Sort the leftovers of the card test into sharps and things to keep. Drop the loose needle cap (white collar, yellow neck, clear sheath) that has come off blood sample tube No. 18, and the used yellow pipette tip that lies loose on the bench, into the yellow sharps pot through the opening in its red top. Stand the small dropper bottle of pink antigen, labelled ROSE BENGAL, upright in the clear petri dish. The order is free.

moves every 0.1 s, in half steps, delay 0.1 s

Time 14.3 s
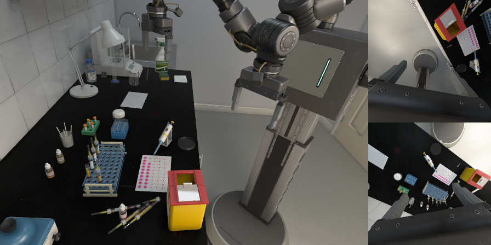C534 R479569455500600500572500431110e503491513 L554584384500600500428500570110e613483376

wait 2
R497498503
R491496510496500499500
R487494520494500501500
R481492526492500500500e505504538
R477490536490500500500e508504545
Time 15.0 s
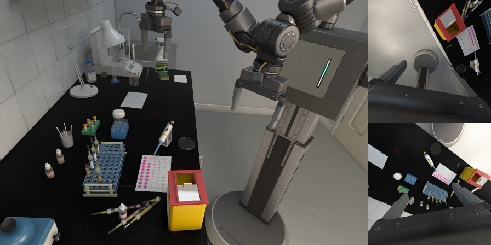C534 R477568457500600497572498431110e503492518 L554585384500600500428500570110e613484376

R474488541486500499500e509508556
R470490546484498498500e507516565
R467494552482498500500e507522572
R466498558480496499500e508530578
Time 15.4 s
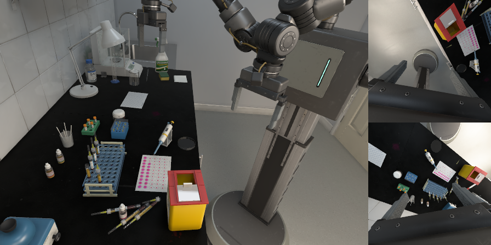C534 R471566466501599487573490432110e505494530 L554584384500600500428500570110e613483376

R467504562476496498500e511538583
R469510562474494498500e510548585
R471518559471490499500e508558584
R473528553469488501500e505570581
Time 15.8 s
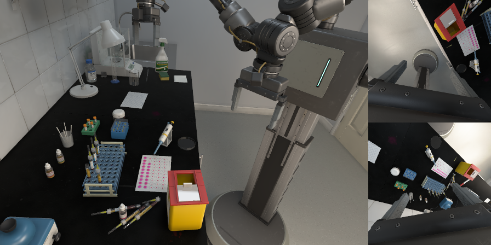C534 R465567478503596471575478437110e507504547 L554584384500600500428500570110e613484376

R475538545467486500500e504580577
R479550536465484502500e500590568
R481558520464480504500e496600559
R485568504462476505500e489612547
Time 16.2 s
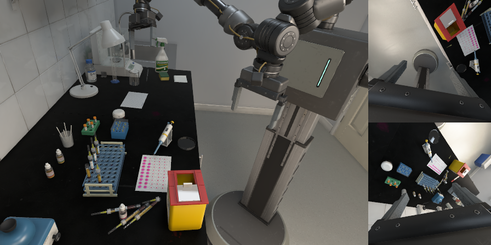C534 R460575487507586449581466452110e507521561 L554584384500600500428500570110e613484376

R487578485461472507500e480620530
R493590461462468511500e473626510
R497602436465464516500e464628485
R501610410468460523500e457632465
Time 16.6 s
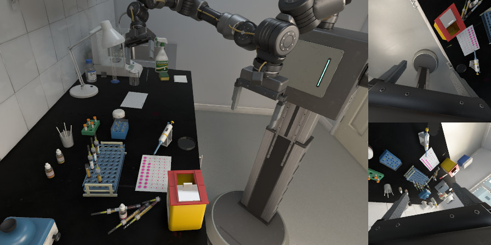C534 R458591483514570430590462480110e502546564 L554584384500600500428500570110e613484376

R509614385471456528500e451626441
R521614363476452533500e446614417
R531602345478448538500e443598394
R544592336484444541500e448580376
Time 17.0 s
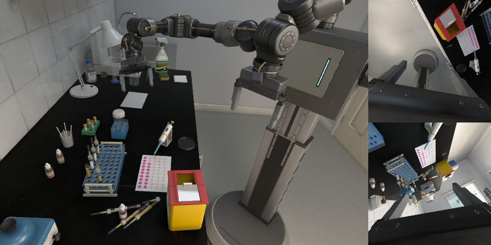C534 R460614459525560424597480516110e492569548 L554584384500600500428500570110e613484376

R555578330485442546500e450560365
R564560328486438550500e459538356
R571546334487436554500e464518351
R571532342490434559500e471496347
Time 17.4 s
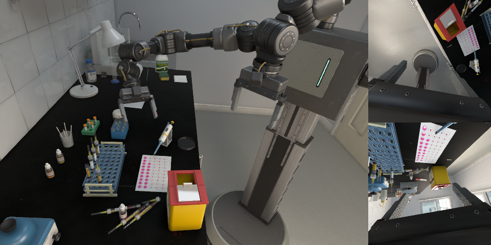C534 R471629425537562431583513555110e482578519 L554584384500600500428500570110e613484376

R571522352491434562500e481482347
R565512366491432564500e491466350
R556506378492432566500e500450356
R542500393496432569500e510442363
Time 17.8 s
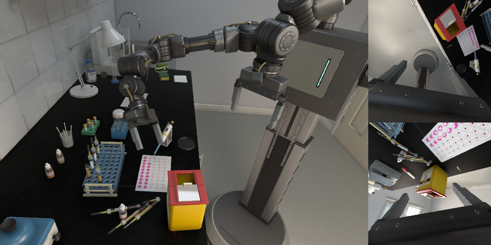C534 R484633396538574444537544582110e480572489 L554584384500600500428500570110e613483376

R524498409499436572500e518432375
R506494425502442570500e523428388
R485490441504448569500e527424406
R470486456505454563500e527432422
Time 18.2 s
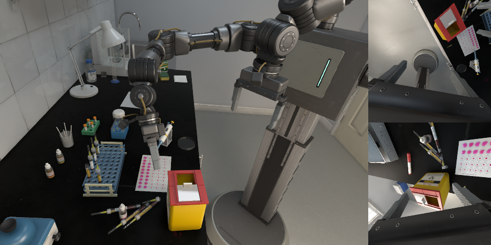C534 R488633378520588457477547585110e484558466 L554584384500600500428500570110e613483376

R458482467506460559500e527438441
R453478474508466553500e526444451
R451476482509472549500e524456459
R450470484508478543500e523458466
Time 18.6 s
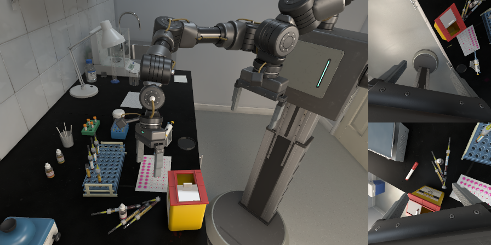C534 R480629372494593463440526575110e489547455 L554585384500600500428500570110e613483376

R456474487508482537500e521464472
R461474491505486530500e518466478
R471478493505488524500
R478482497504490517500
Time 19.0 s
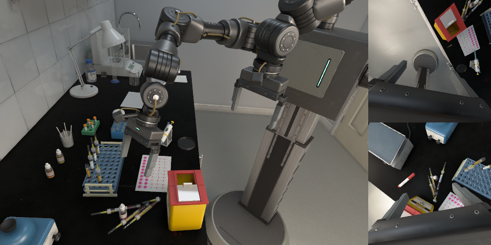C534 R471624369476591466427506568110e493541451 L554584384500600500428500570110e613484376

R486490497503494511500
R494496499
hold
hold
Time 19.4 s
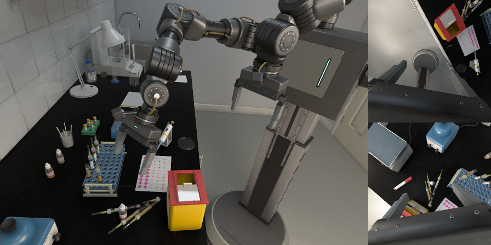C534 R469622369471590467424500565110e494540450 L554584384500600500428500570110e613484376

R499524498500500500460
R495552497500500500460
R491588494500500500460
R490604489498500500460
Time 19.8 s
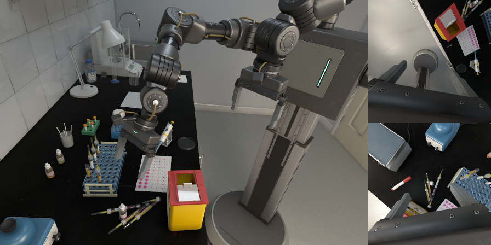C534 R468631368471590467424500565086e494546448 L554584384500600500428500570110e613484376

R490610489500500500464
R490596489
R492572490
R496548493
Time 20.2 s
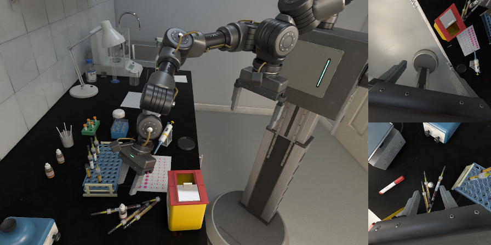C534 R466651366472590467424500565050e497560443 L554585384500600500428500570110e613484376

R497524495498500501500
R498512500
hold
R500500500
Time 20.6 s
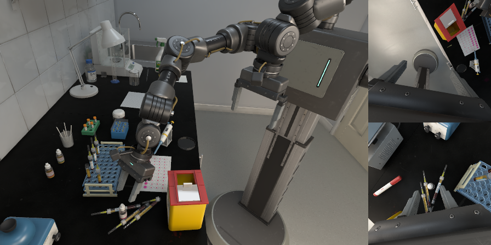C534 R465654365471590466424500565050e498563442 L554584384500600500428500570110e613484376

hold
hold
hold
R497520495
R494542490
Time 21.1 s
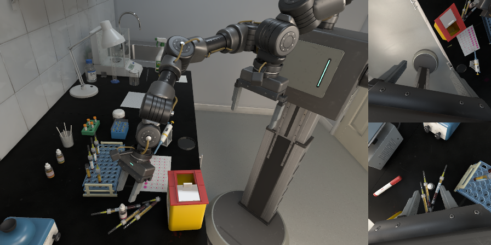C534 R465655365471590466424500565050e499564442 L554584384500600500428500570110e613484376

R493562488
R492562484
R491558486
R493548488
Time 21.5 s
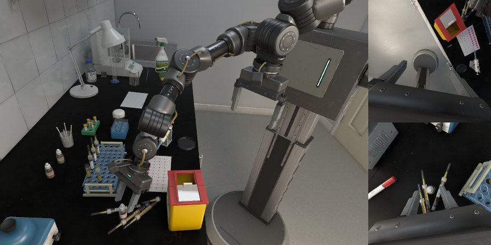C534 R464667362472590467424500565050e506576436 L554585384500600500428500570110e613484376

R492536492
R495526495
R497512497
hold
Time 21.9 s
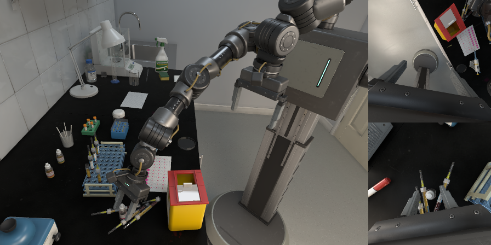C534 R462673361471590466424500565050e514583432 L554584384500600500428500570110e613484376

hold
hold
R500498500500500500471
hold
hold
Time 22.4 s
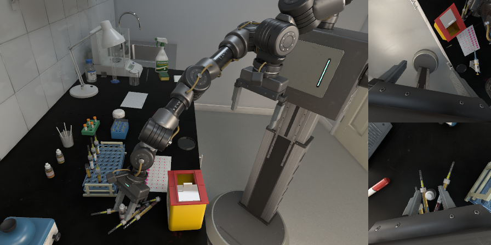C534 R462673361471590466424500565030e514583432 L554584384500600500428500570110e613484376

hold
hold
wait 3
R501480502
R502460509
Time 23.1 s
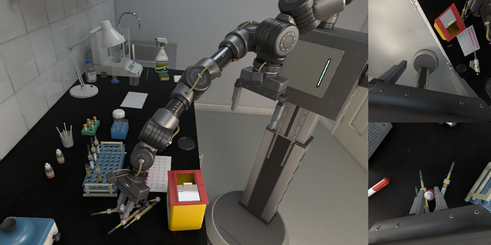C534 R463672361471590467424500565024e513582432 L554585384500600500428500570110e613484376

R505434524500498500500
R512426544500494498500
R519428568499492498500
R531444592499490498500
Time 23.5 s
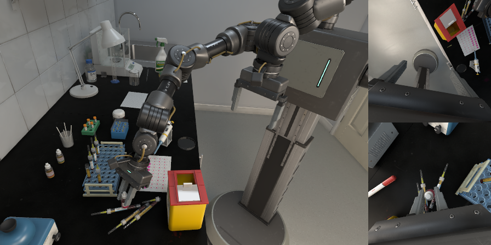C534 R464658369472590465422500563024e496566446 L554585384500600500428500570110e613484376

R542468607500490498500
R548484610503488497500
R553498612505488497500
R558504609507490498500
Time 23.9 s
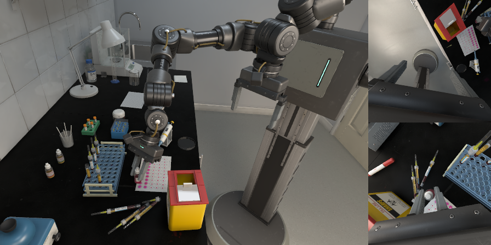C534 R474653390476590464418501557024e484559468 L554584384500600500428500570110e613484376

R565508606507490498500
R569510605507490498500
R571512606507492498500
R572512602509492498500
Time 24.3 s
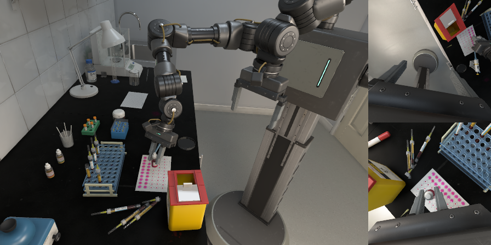C534 R487655410479592466414499551024e479558482 L554584384500600500428500570110e613484376

R574514602507492498500e492504551
R572514602506492499500e491504547
R568518601502492499500e497514555
R566522602500490500500
